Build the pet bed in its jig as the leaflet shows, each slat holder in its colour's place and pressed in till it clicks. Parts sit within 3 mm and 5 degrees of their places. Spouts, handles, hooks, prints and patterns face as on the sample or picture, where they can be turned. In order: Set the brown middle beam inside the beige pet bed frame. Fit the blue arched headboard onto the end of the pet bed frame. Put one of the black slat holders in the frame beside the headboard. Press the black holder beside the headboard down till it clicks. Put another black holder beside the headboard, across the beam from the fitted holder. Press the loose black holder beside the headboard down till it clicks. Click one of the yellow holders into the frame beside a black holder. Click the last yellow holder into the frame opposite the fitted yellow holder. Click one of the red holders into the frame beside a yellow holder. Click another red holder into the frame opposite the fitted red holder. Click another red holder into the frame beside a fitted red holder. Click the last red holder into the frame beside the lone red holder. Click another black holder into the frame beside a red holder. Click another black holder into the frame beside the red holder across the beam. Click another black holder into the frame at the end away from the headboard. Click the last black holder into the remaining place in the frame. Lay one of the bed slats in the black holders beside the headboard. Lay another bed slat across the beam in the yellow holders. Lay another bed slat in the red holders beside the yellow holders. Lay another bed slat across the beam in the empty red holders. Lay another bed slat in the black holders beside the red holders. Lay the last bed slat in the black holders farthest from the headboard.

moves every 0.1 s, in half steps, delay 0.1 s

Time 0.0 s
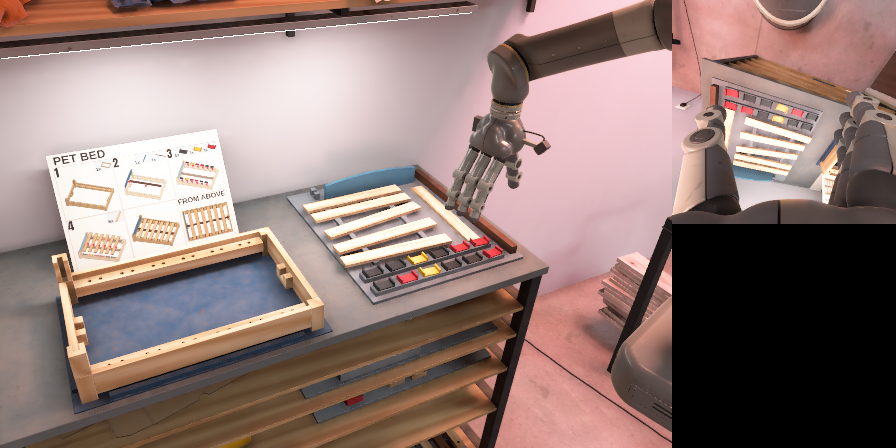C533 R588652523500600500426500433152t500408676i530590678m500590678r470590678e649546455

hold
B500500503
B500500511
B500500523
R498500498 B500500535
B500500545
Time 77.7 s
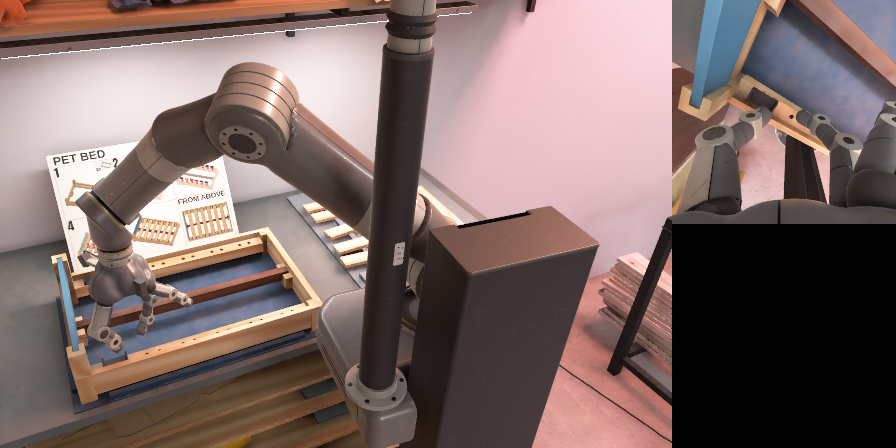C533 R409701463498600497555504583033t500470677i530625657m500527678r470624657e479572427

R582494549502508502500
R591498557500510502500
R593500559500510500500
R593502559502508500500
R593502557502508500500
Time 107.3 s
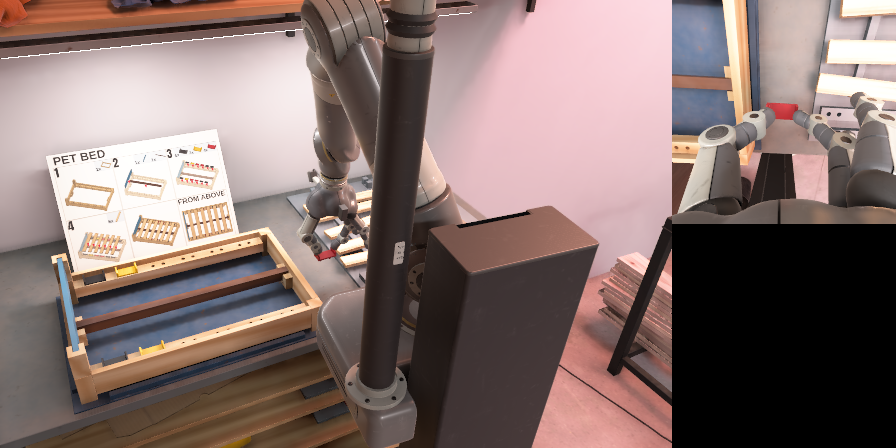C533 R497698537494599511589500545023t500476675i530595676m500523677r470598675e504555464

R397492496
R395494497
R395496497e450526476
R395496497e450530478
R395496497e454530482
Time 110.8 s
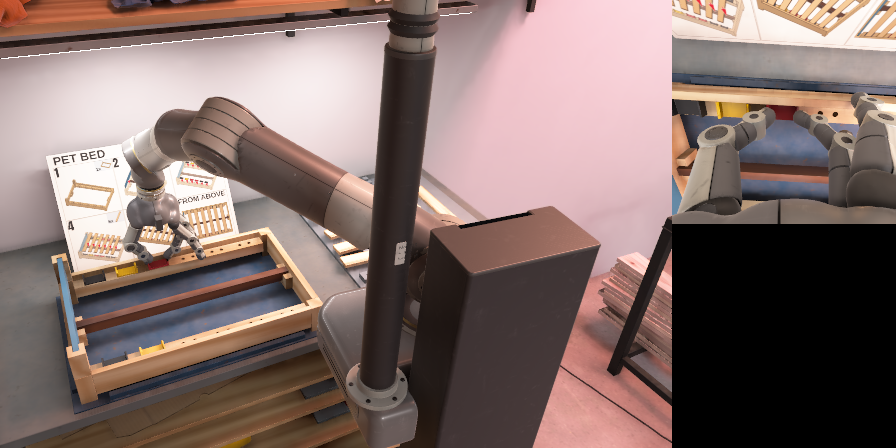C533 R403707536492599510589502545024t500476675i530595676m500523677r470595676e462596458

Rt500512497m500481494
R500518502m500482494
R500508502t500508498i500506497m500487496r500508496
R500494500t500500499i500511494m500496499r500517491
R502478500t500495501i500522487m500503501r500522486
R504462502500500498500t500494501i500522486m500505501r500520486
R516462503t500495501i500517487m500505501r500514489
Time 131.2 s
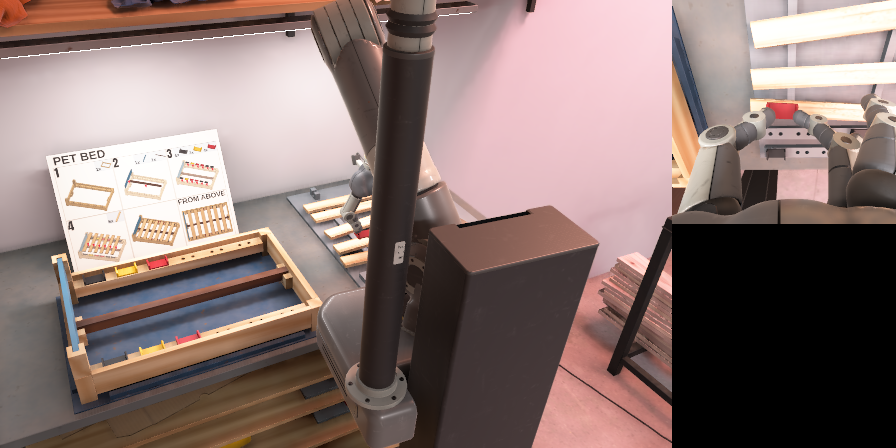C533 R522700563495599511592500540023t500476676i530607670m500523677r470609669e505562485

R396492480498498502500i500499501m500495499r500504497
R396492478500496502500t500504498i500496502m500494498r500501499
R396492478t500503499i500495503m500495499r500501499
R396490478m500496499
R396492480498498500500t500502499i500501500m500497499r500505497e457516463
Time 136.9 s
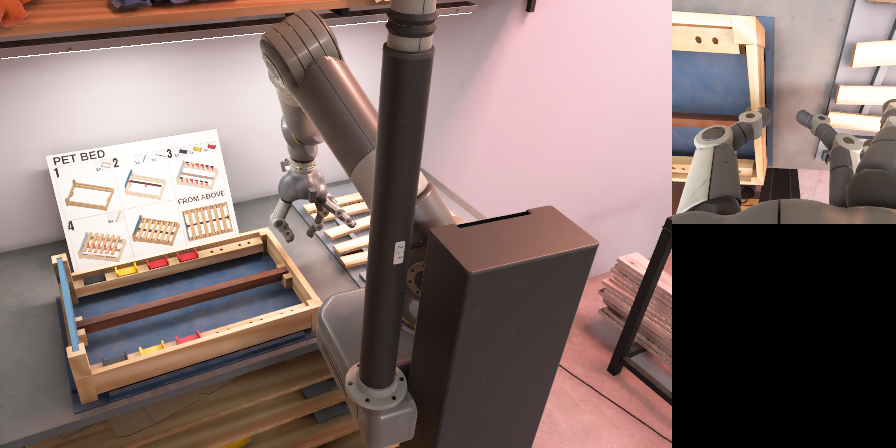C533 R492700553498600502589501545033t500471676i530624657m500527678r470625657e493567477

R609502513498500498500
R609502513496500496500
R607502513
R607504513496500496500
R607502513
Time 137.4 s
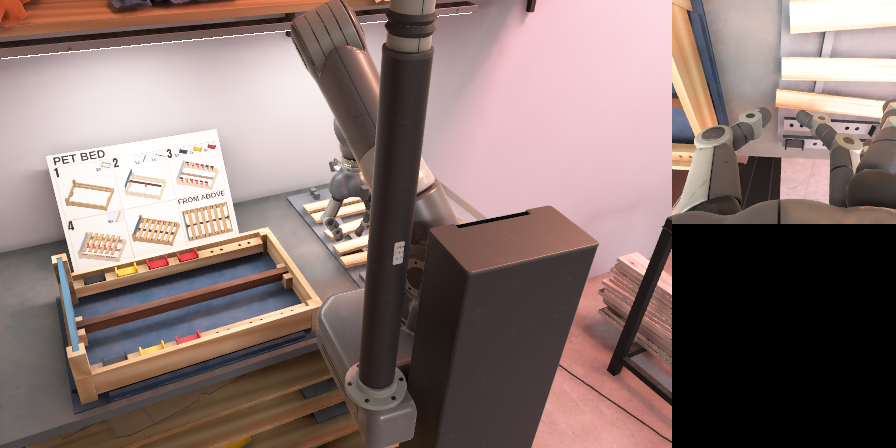C533 R523701557499600498589501545033t500471676i530624657m500527678r470625657e504565488

R608502515498500498500
R607502513496502496500
R607502513
R608502515498500498500
R607502513498500498500e538518543
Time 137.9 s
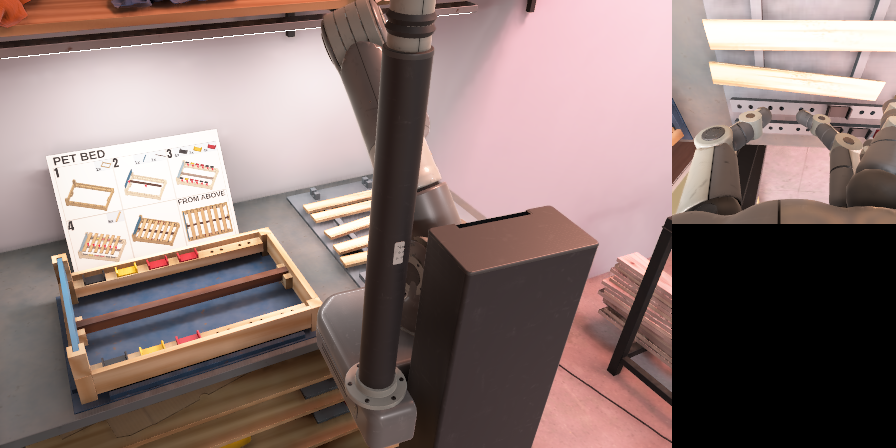C533 R553702561501600495590501544033t500471676i530624657m500527678r470625657e516567500

R607502513496500496500
R607504513
R609502513498500498500
R609502513498500498500
R607502513498500496500
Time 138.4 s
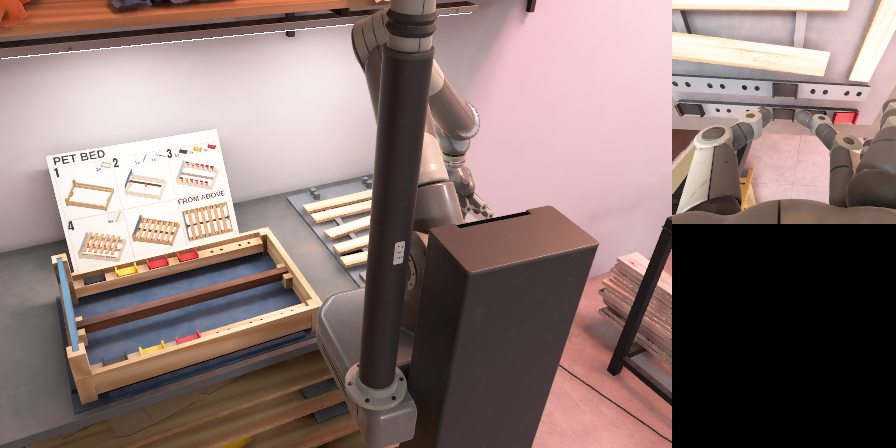C533 R583702565502600492589502545033t500471676i530624657m500527678r470625657e529573512

R605504513498500496500
R605504513498500498500
R595508512498500498500
R577514510498500498500
R545522506
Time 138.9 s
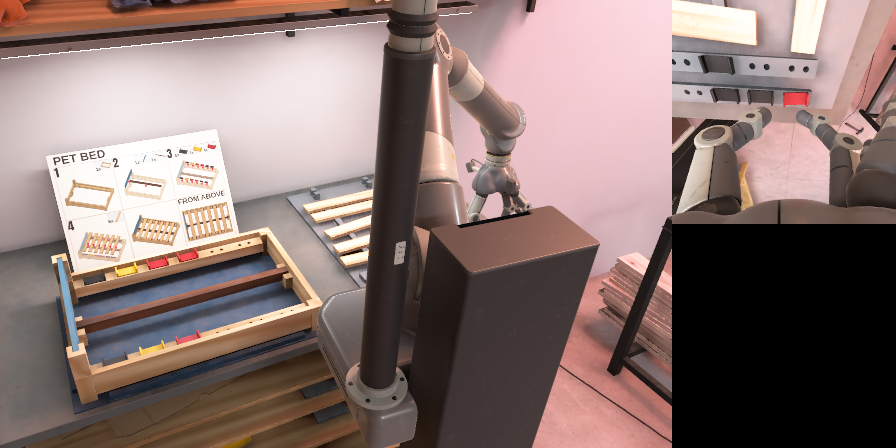C533 R610704568504599489589502545033t500471676i530624657m500527678r470625657e545582521

R520524502
R508516499
hold
hold
hold
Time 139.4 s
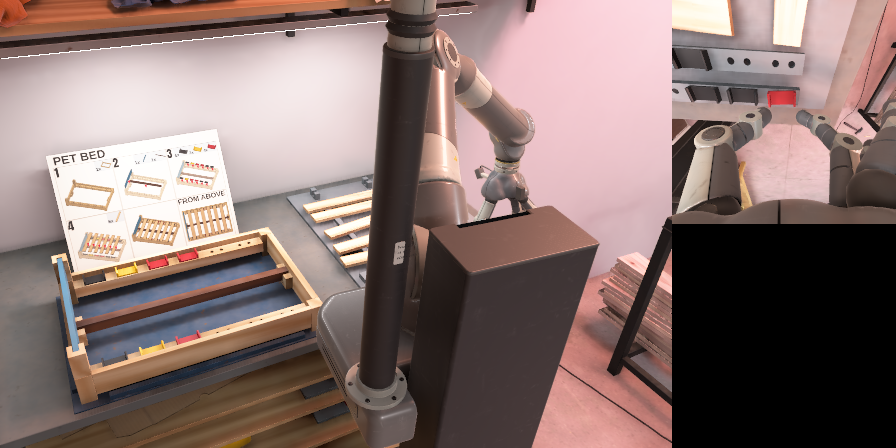C533 R613708569504599489589501545033t500471676i530624657m500527678r470625657e547585523

hold
R498524502500492498500
R498546502500484498500
R496542500
R500524500
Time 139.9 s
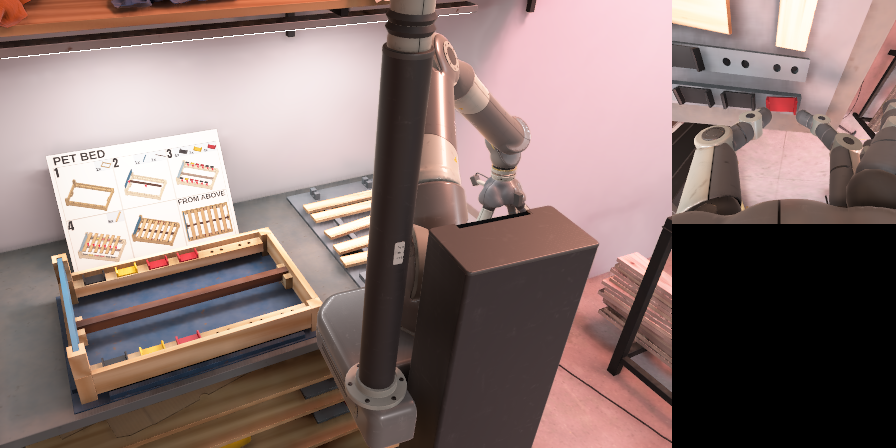C533 R613715569506599489586501551033t500471676i530624657m500527678r470625657e548588525

R500510500
hold
Rt500504500m500495500
hold
Rt500504500m500495500
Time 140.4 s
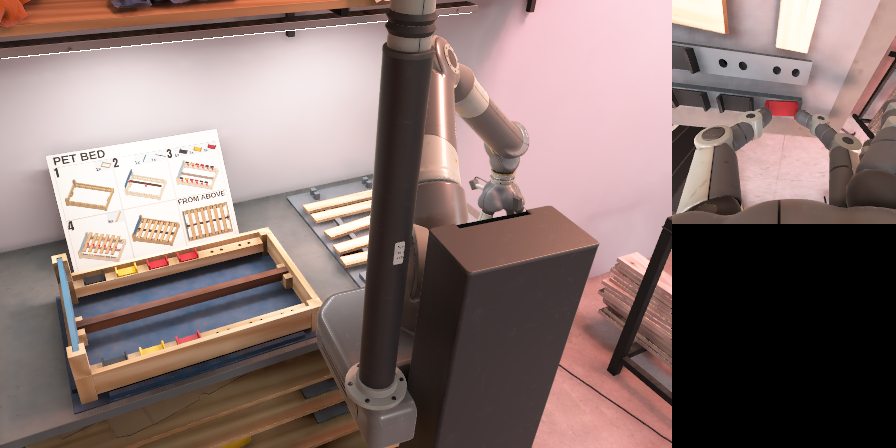C533 R613716569506599489586501551030t500472676i530624657m500525678r470625657e548588525

Rt500505500m500500499
hold
Rt500505500
Rt500505500
Rt500502499i500500501m500496499r500499501
Rt500505498i500496503m500492498r500496503
R502506500t500506498i500493506m500491498r500493506
Rt500507498i500492506m500491498r500493506
R500502500i500492506r500492506
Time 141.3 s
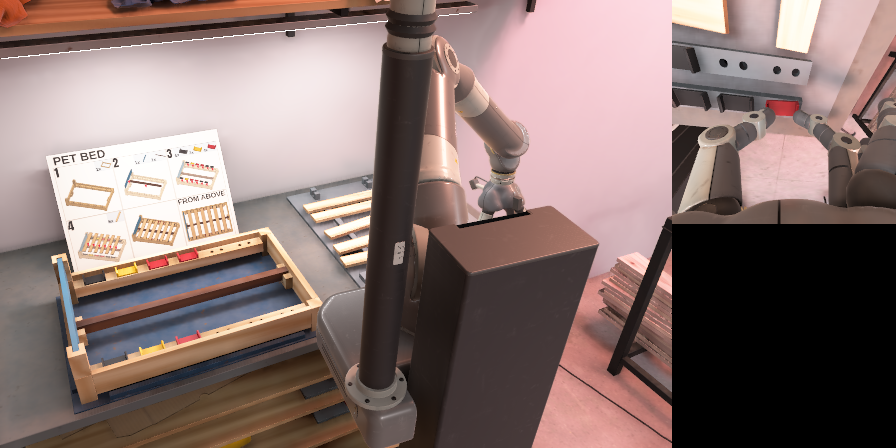C533 R613716569506599489586501551023t500476675i530618662m500523677r470619662e548588525

R500496500i500492506r500492506
R500486500i500492505r500492506
R498474498i500492505r500492505
R490464495i500492505r500493505e483480487
R479460488i500492505r500495503
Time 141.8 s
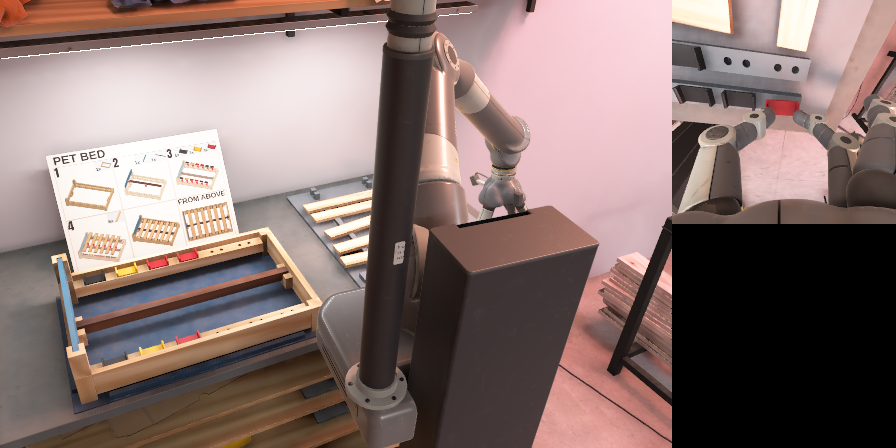C533 R612712569506599489586500551023t500476675i530607669m500523678r470607670e548586524

R454466476i500492504r500496502
R431476464i500491504r500499500
R418484455r500498501
R410488451r500496502
R408492449498502500500
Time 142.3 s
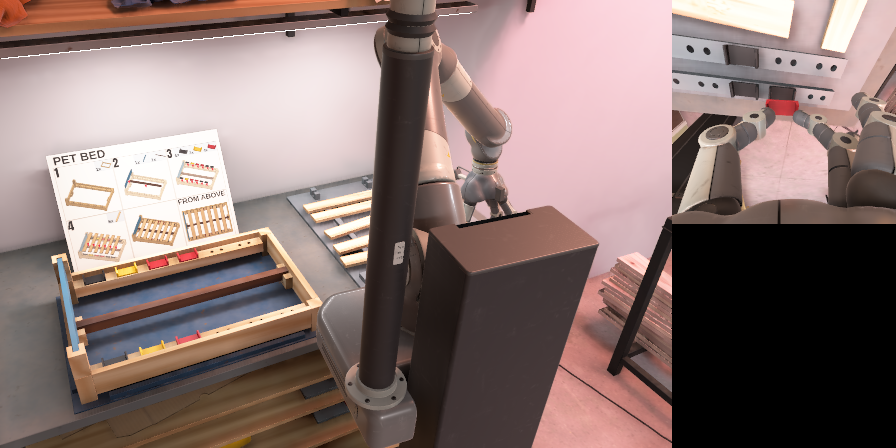C533 R593704558506599490586500551023t500476675i530595676m500523678r470602673e534573512

R410492449
R408492451r500497501
R408492451498502502500e450470448
R410492449r500497501
R410492449r500497501
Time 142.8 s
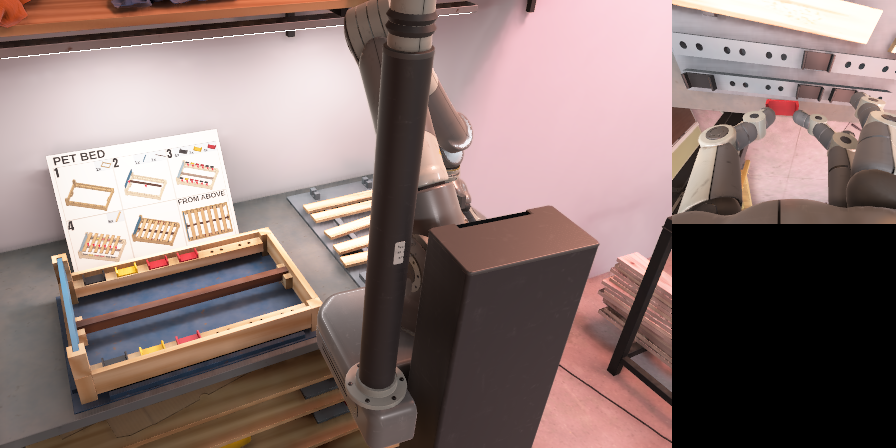C533 R570702545506599490587500549023t500476675i530595676m500523678r470597675e522565500

R410492451
R408492451498502500500
R408492451
R410492451
R410492451
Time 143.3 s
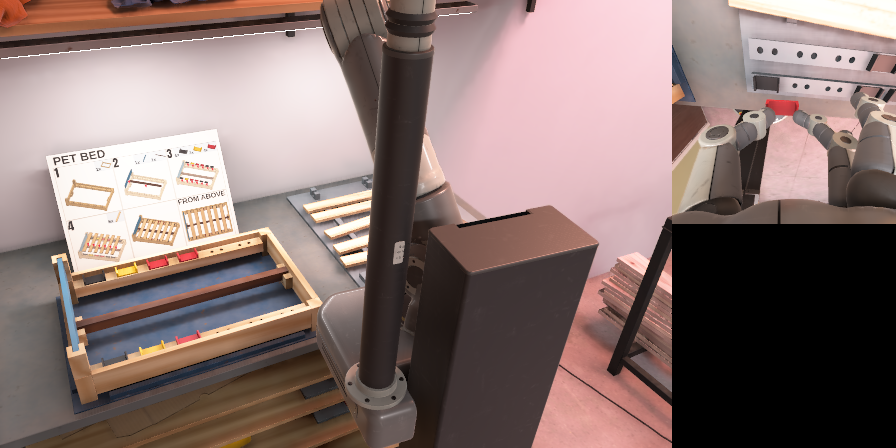C533 R542700530506599489588500548023t500476675i530595676m500523678r470595676e511556479

R410492449500502502500
R408492449
R408492449e483490441
R410492451e485494443
R410494451498502502500
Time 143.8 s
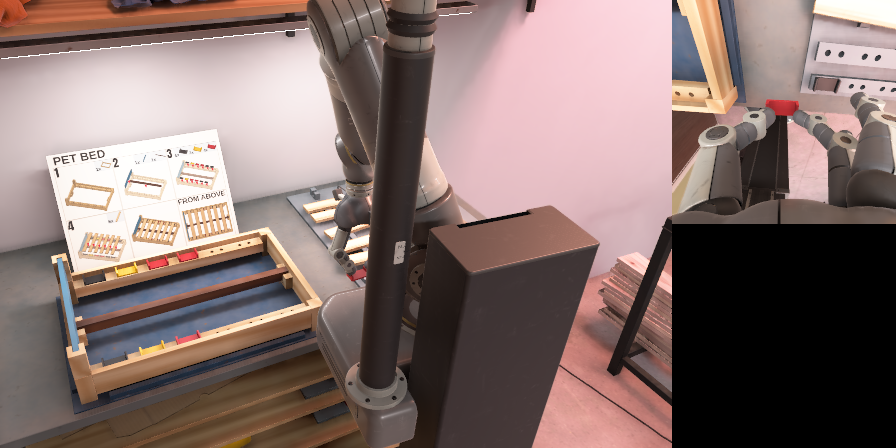C533 R519698517505599490588500548023t500476675i530595676m500523678r470595676e508552464

R410492451
R410492451
R408494449
R408496449498502500500
R408496451
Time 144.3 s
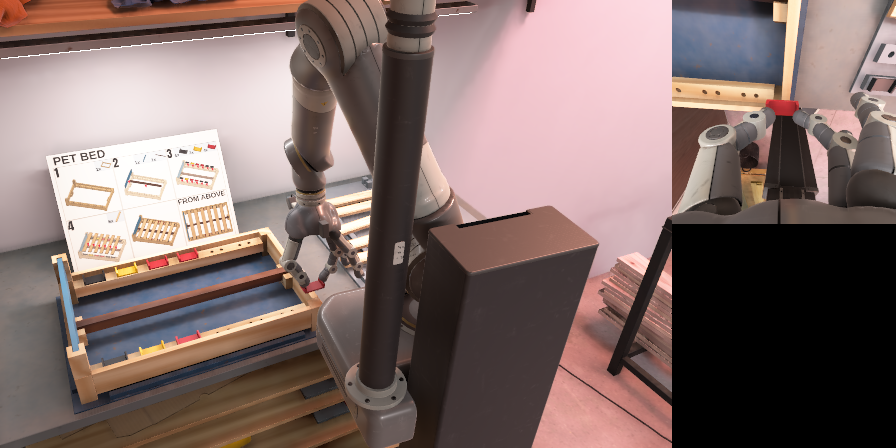C533 R491696502505599489589501546023t500476675i530595676m500523678r470595676e505552448

R410496451
R410494451500500502500
R408494449500502502500e479512460
R410496449e473516462
R412500453e473516468
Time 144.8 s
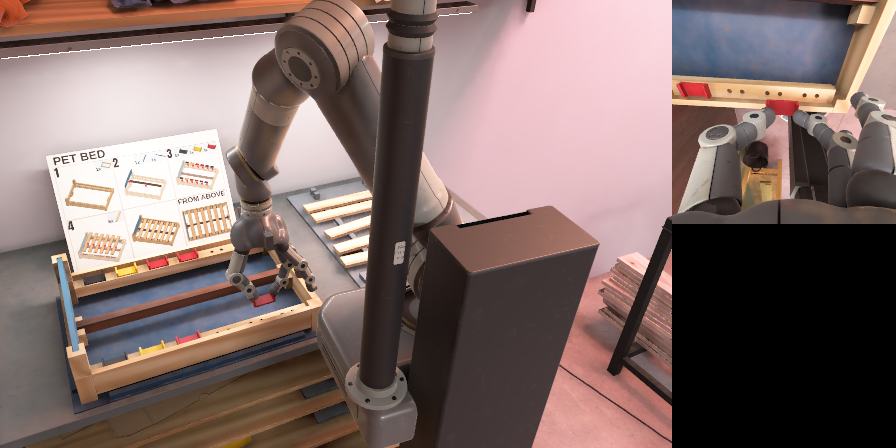C533 R466694488505599489589500545023t500476675i530595676m500523678r470595676e499555437

R424504460e474518474
R439508467
R462518479
R483524491500502502500
R494516498
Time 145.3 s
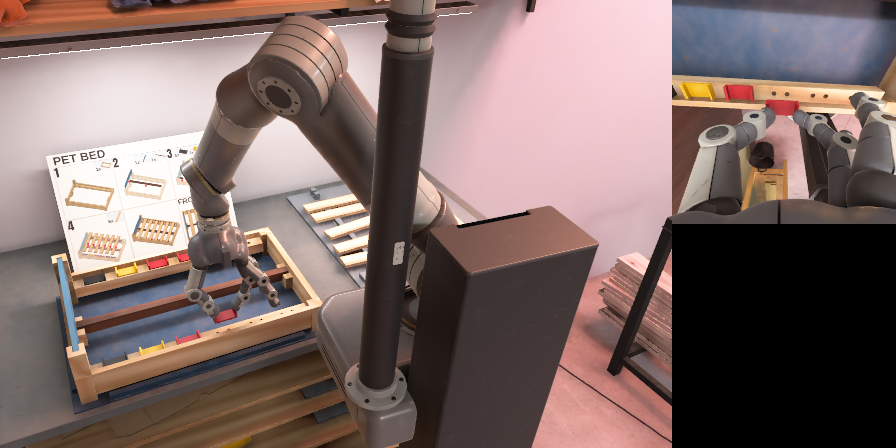C533 R451698480505599489590501545023t500476675i530595676m500523678r470595676e491560432

hold
hold
hold
hold
R500510502t500509497i500502500m500487495r500502499
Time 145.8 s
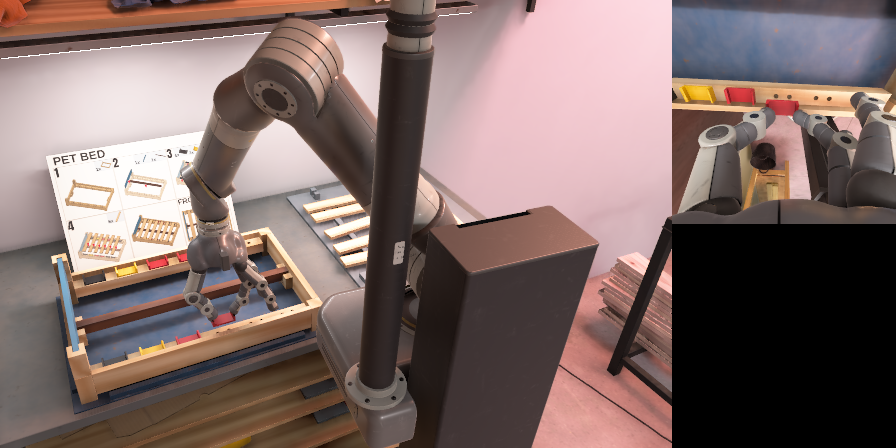C533 R451699480504599489590501544023t500476675i530595676m500523678r470595676e491560432

R498520504t500512496m500482493
R498522504i500500501r500501500
R500518500r500499500
R500514500t500508497m500488495r500498501
R500512500t500505499i500499500m500493498
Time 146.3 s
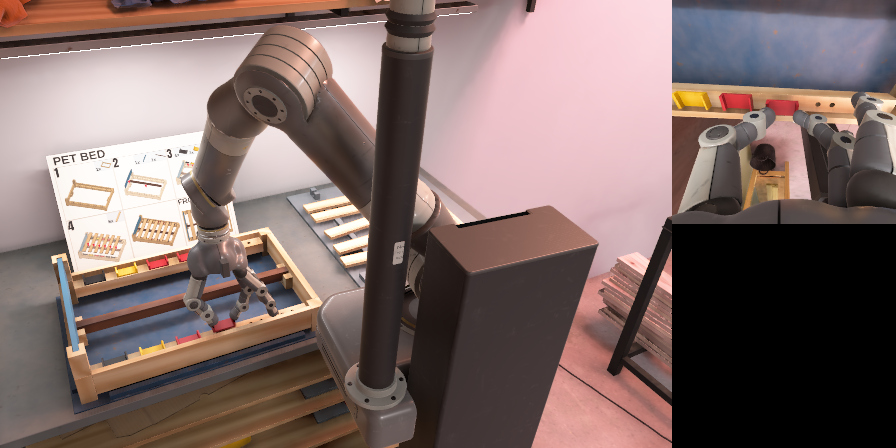C533 R451704480504599489590501544023t500476675i530596676m500522678r470595676e487563433

R500516500i500500499
R502518500
R502522500500498500500t500507498i500499500m500491497
R502524498t500508497i500499500m500489496
R502522498t500509497m500487496
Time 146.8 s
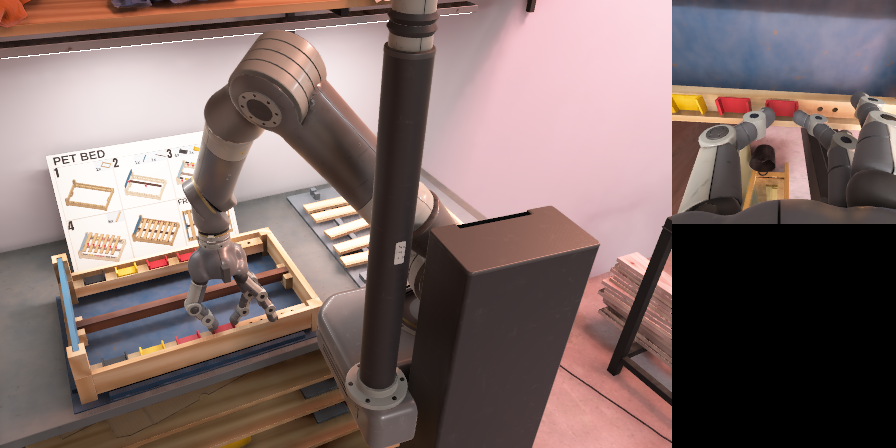C533 R451707480504599489589502545023t500477675i530595676m500523677r470595676e485565434

Rt500510497m500484495
Rt500511496m500482494
Rt500512496m500481493
R502514502i500501500m500481494
R500504502t500508498i500508496m500486496r500506497
R500494502t500501500i500517491m500496499r500512494
R500478502t500495501i500522487m500503501r500525485
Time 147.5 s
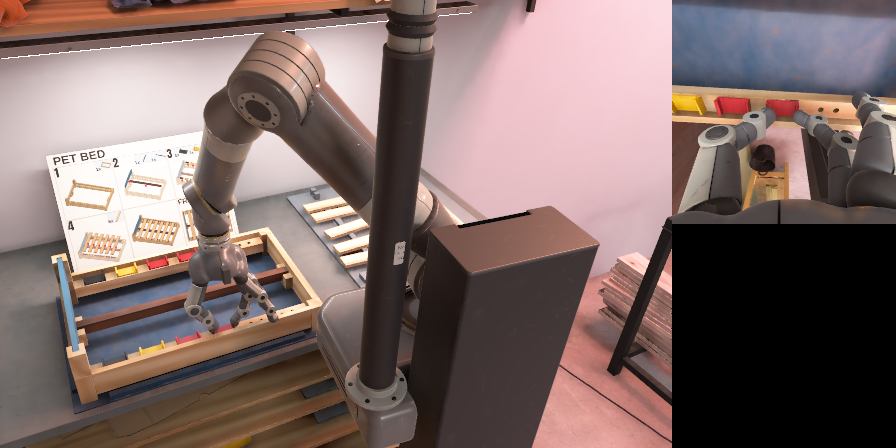C533 R451707480504599489589501545023t500476675i530599674m500523677r470598675e485565434

R502464504t500494501i500517489m500505501
R513464511i500513490r500514489
R524474520502500502500t500497500i500509493m500503500r500507493
R545484538t500499500m500501500
R565492553504500502500r500505496
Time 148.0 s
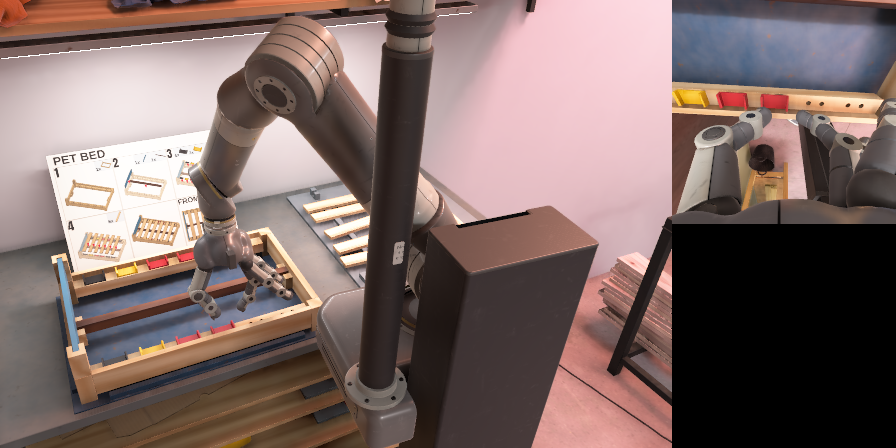C533 R455700484503599490589502545033t500471676i530624658m500527678r470619662e491560434

R575500562506500502500
R579502562506500502500e518488529
R581502562508500503500r500504496e521488530
R585502559508500503500
R587504557506502502500
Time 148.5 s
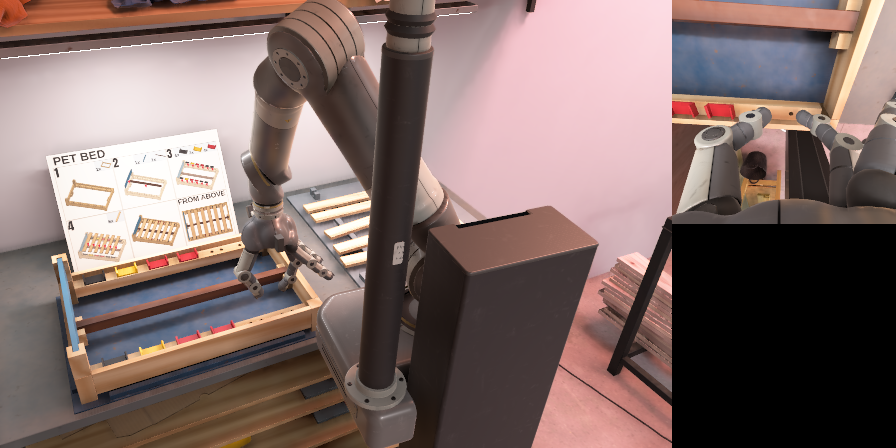C533 R476699501500600496589502545033t500471676i530625657m500527678r470622659e498555443

R587504555506502502500r500504496
R589504553508500501500
R590502549508500501500
R592504547508500501500
R592506545508500501500
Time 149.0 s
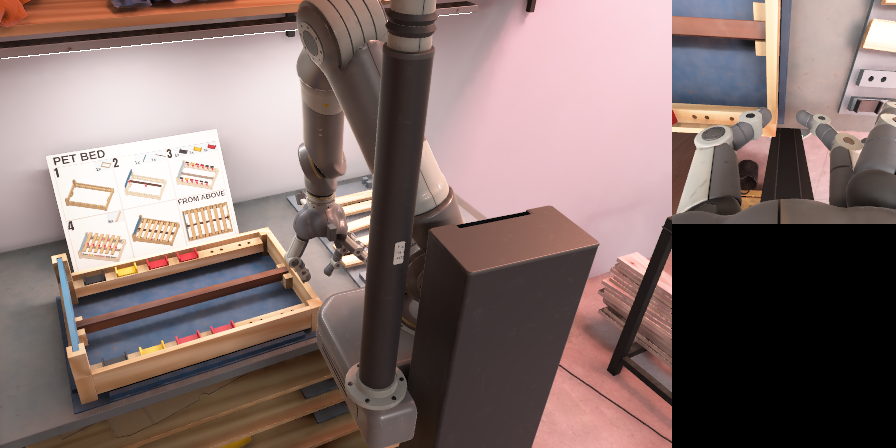C533 R501700516497600502589502545033t500471676i530625657m500527678r470621660e506552455

R594506543506500502500
R593506539506500502500
R593508535506502502500
R591510533506502502500e528502544
R581512528506500502500e524506542
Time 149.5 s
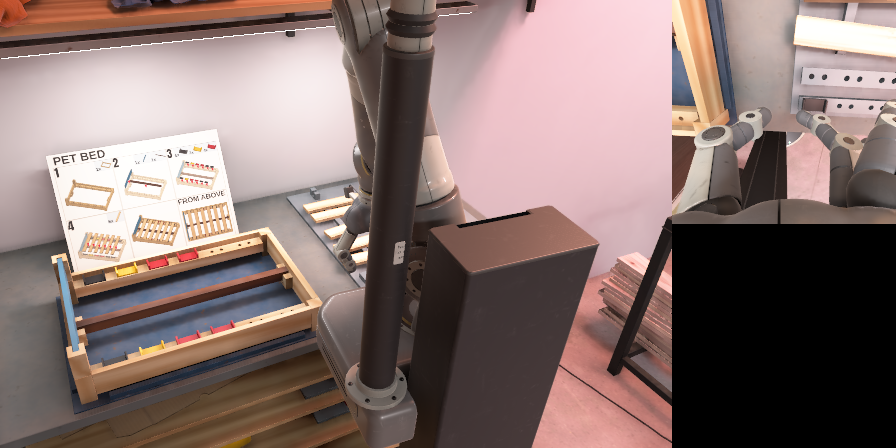C533 R526702527495600507590502544033t500471676i530625657m500527678r470621660e517550468

R568516523506500502500e524508542
R545522512
R520526504
R506518502
hold
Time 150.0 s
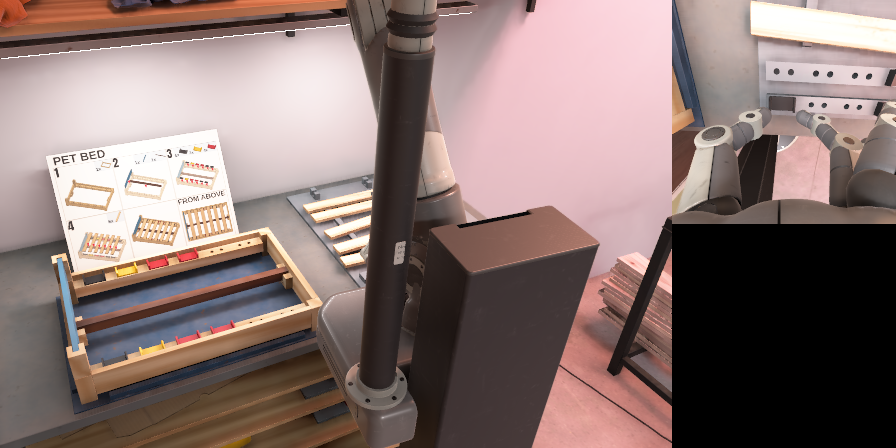C533 R539708531493599510590501544033t500471676i530625657m500527678r470622660e521553480

hold
R498524500
R496546502
R498542502
R500524500
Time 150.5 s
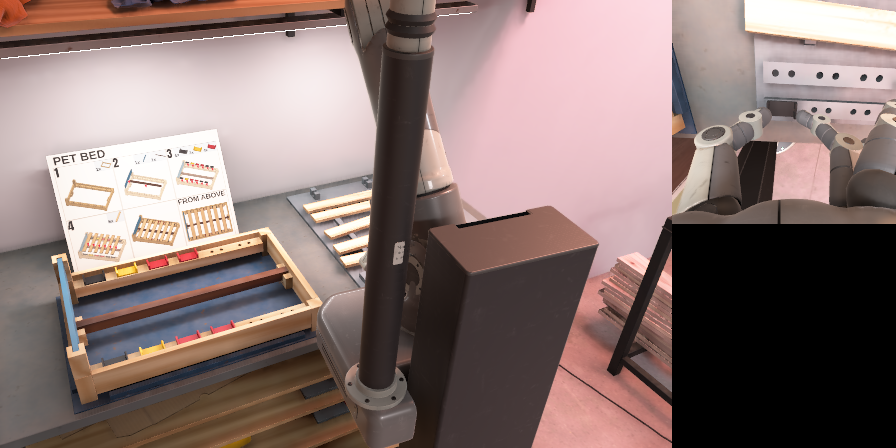C533 R539715532494599510590501544033t500471676i530625657m500527678r470622660e521557488

hold
R500502498
R500504500
Rt500504500m500496500r500503497
Rt500505500m500499500
hold
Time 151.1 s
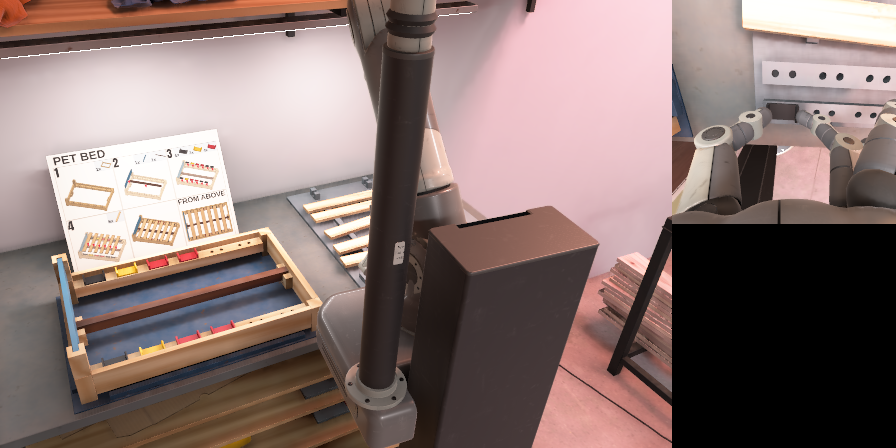C533 R539716531493599510590501544031t500472676i530625657m500527678r470621660e522558489

Rt500505500
Rt500505500
Rt500505500m500499500
Rt500501499m500498499
Rt500504499i500498501m500493498r500503498
Rt500505498i500495505m500491497r500499501
R502498502i500493506r500496503
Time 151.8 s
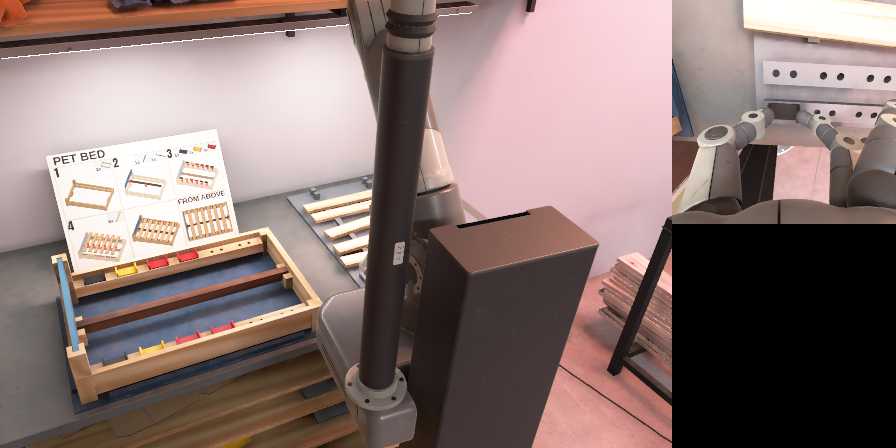C533 R539716531493599510590502545030t500474676i530624658m500527678r470621660e522558489

R502494502i500492506r500494505
R500486500t500504499i500492506m500494499r500494505
R498474500i500492506r500492506
R486468501i500492505m500493498
R468466507i500492505m500495498
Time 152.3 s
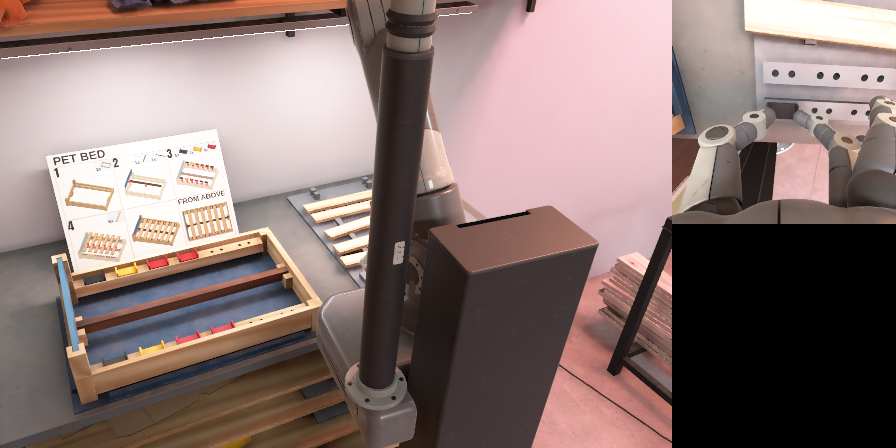C533 R539712532494599511590501544024t500476675i530612667m500523677r470612667e521555483

R441468511t500503500i500493504m500496499r500498501
R419470515t500501500i500495503m500499500r500499500
R407472518i500499500m500498500r500501499
R401474520500498500500t500502499m500497499r500499501
R399476518t500503499i500501500m500496499r500496502
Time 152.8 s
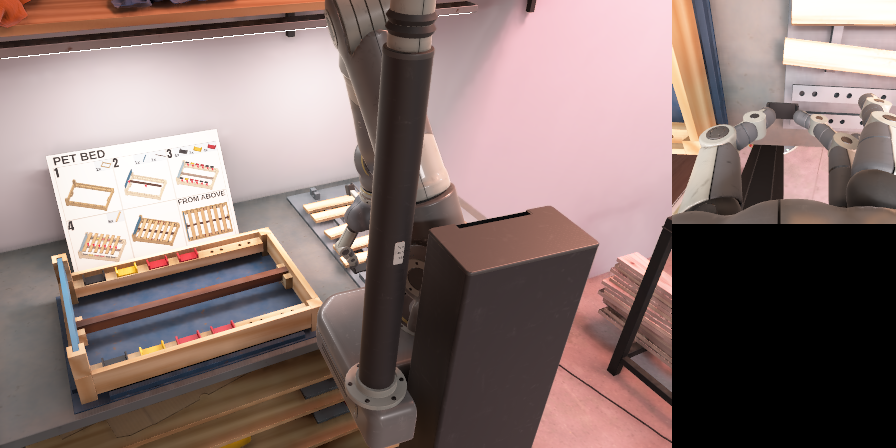C533 R521704535494599511590501544024t500476675i530603672m500523677r470609669e513554473

R399476518i500498501m500495498r500496502
R399478518t500504499i500494503m500494498r500496502
R399480518r500494503e450520474
R399484518i500495503r500493504
R397488518i500496502r500493503
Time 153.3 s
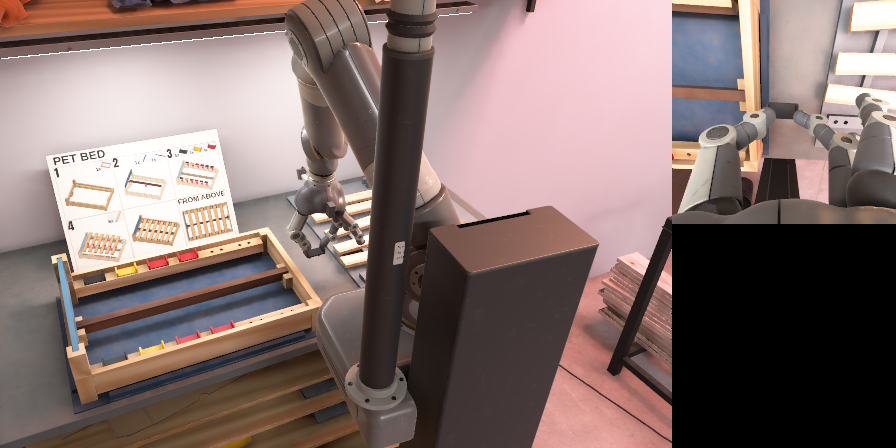C533 R490697540494599510589501545023t500476676i530599674m500523677r470602673e496559463

R397492518r500495502
R397494520t500503499m500496499
R397494520i500502499m500497499r500502499
R397494518t500502499i500506497m500498499r500505498
R399496518t500501499i500509495m500499499r500508496
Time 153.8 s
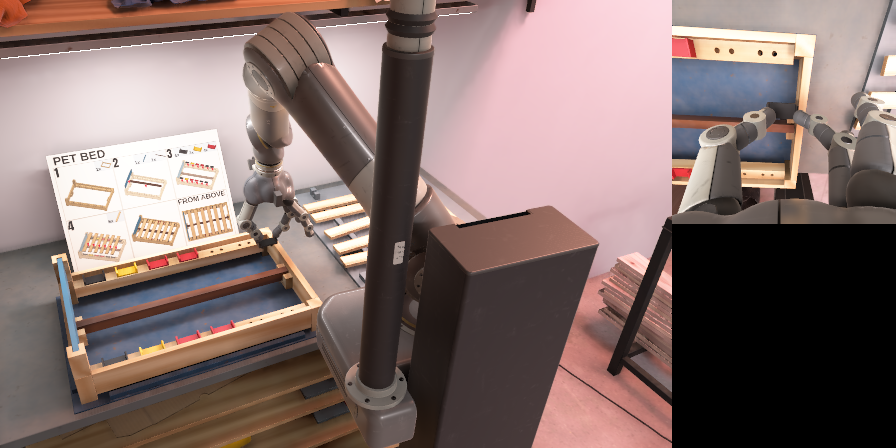C533 R464695545494599510589501545023t500476676i530596676m500523677r470597675e486566461

R401498518500500502500i500509495r500508496
R411502515i500507496r500507496
R429508514m500498500
R457516510t500502500i500501500m500497500r500501499
R480522504t500503499i500498501m500496499r500498501
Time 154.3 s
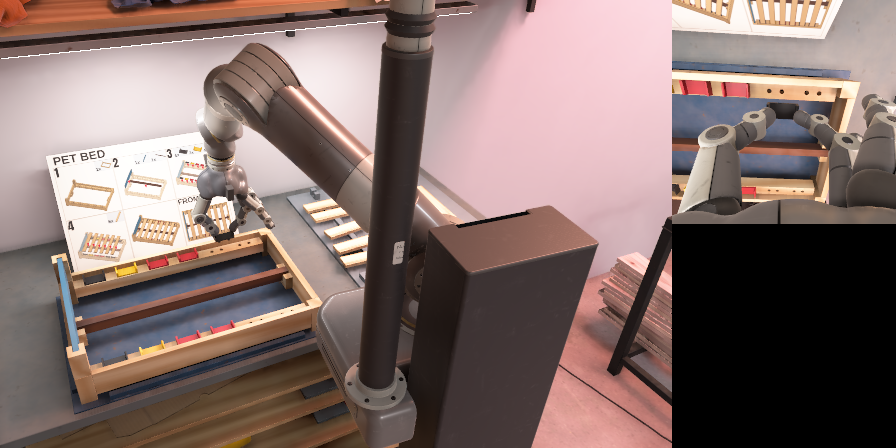C533 R438696549494599510589501545024t500476675i530607670m500523677r470607670e474579463

R494516502i500495503m500495498r500495503
R500504500i500494503r500495503
Rt500501500i500498501m500498500r500498501
Ri500503499m500499500r500502499
R500502502t500502499i500505497m500497499r500505497
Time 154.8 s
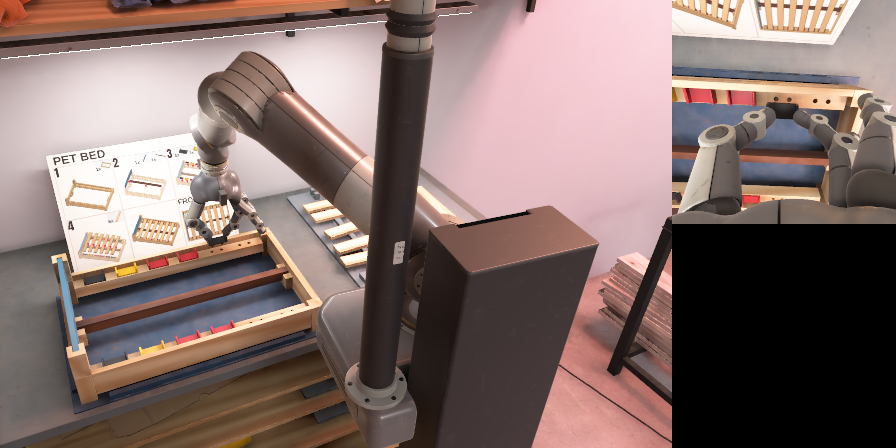C533 R436699549493599510589501545024t500476675i530603672m500523677r470603672e473580463

R497510508t500504499i500499500m500494498r500501500
R495520514i500496502r500495503
R495524512i500493504r500493504
R498520504i500493504
R500514500i500494503r500496502e492510499
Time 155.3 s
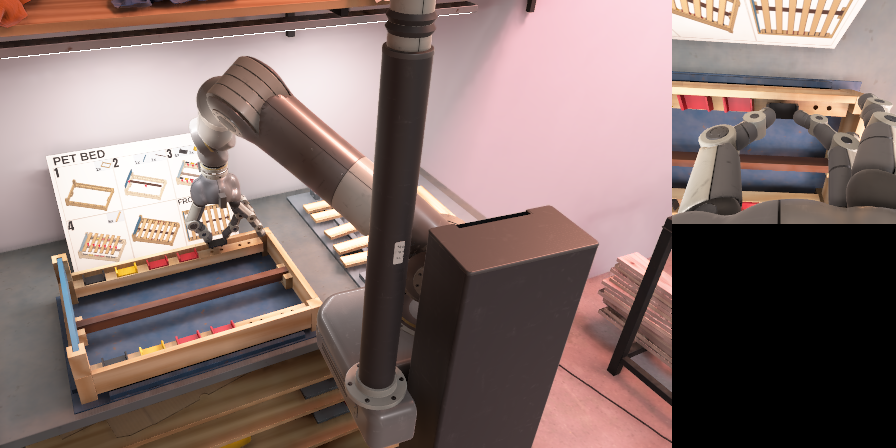C533 R435703552494599510589501545023t500476675i530600674m500523677r470601674e471583466

R502512500i500496502r500496502
R500516500
R500520500
R500526500t500506498i500499500m500492497r500498500
R500528500t500507498m500490497
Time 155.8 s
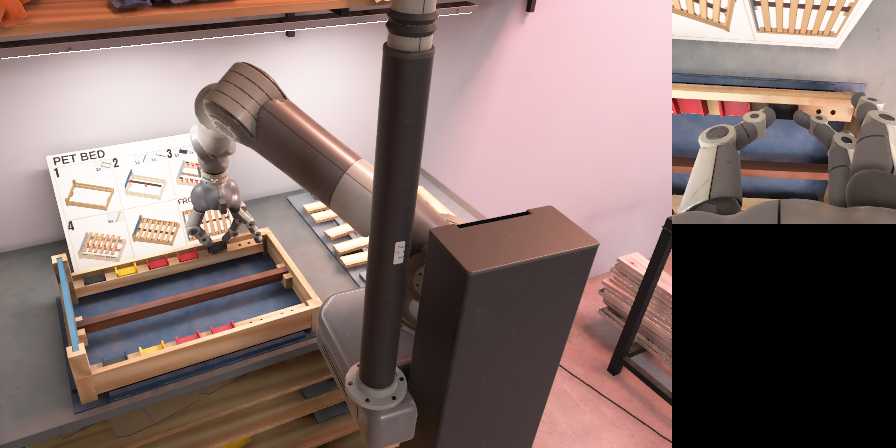C533 R435706552493599510589502545024t500476675i530596676m500523677r470596676e470586467

Rt500509497m500488497r500499500
R502520502t500509497m500485495
Rt500511496m500483494
Rm500482494
R502516502
R502506502t500507498i500507497m500487496r500508497
